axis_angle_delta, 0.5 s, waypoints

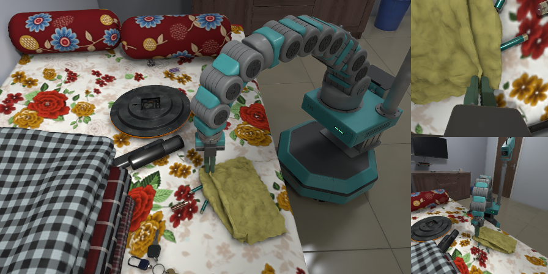R 723 103 22, 0 0 -100, 89 -46 0, 3. Camera 1035 641 771, -35 -62 -70, -87 49 -1

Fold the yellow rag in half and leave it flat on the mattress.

position: -0.9 0.0 0.0; rotation: -0.04 -0.07 -1.00 1.2; gripper: 0.6
